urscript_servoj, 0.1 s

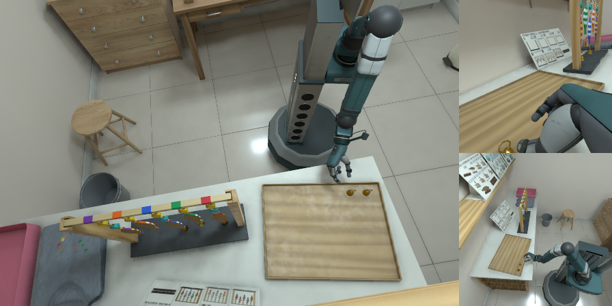R joints 97 35 127 -43 64, 25 -573 867, 47 -63 -62, -80 -60 1, 22, tips 16 21 124, 15 73 126, 6 43 74. Torso joints 568. Base. Camera -301 -934 1908, -13 39 -91, 99 11 -10
servoj([1.6970, 0.6065, 2.2193, -0.7455, 1.1233])
rq_move(197)
set_thumb([0.016, 0.021, 0.124])
set_index([0.015, 0.073, 0.126])
set_middle([0.006, 0.043, 0.074])
set_torso([0.568])
set_base([0.000, 0.000, 0.0000])

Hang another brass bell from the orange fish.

servoj([1.6987, 0.6065, 2.2186, -0.7443, 1.1232])
rq_move(198)
set_thumb([0.015, 0.021, 0.124])
set_index([0.015, 0.072, 0.126])
set_middle([0.006, 0.044, 0.074])
set_base([0.009, 0.000, -0.0008])
